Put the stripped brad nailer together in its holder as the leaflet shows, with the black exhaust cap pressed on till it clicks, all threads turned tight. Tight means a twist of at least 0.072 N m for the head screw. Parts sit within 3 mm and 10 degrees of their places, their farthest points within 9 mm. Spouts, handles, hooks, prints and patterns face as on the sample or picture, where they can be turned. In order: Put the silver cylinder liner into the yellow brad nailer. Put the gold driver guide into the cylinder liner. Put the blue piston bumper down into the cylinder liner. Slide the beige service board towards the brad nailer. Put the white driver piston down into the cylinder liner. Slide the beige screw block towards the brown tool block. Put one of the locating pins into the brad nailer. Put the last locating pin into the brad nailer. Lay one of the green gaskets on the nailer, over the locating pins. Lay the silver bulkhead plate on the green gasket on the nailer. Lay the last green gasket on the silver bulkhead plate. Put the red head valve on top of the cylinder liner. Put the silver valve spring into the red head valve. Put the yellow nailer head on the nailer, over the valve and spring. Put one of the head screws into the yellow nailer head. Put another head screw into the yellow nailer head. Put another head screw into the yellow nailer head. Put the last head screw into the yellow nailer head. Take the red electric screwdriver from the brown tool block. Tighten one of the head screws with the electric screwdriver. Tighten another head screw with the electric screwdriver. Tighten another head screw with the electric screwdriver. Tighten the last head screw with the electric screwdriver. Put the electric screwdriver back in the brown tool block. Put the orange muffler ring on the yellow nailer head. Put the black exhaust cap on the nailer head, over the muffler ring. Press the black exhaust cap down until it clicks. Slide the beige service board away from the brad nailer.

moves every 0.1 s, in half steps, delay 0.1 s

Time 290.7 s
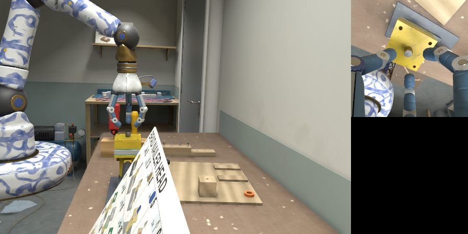C510 R463546467501600501509501400045t500470646i527516647m473515647e388450479

hold
B500502500
B500508500
B500517500
B500526500
B500534500
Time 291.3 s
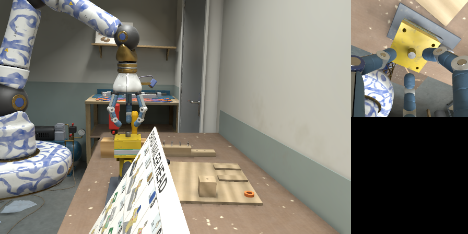C510 R462546470501600501509501400044t500470646i526515647m474515647e388451483

B500541501
B500546501
R500498502 B500548500
B500550500
B500550500
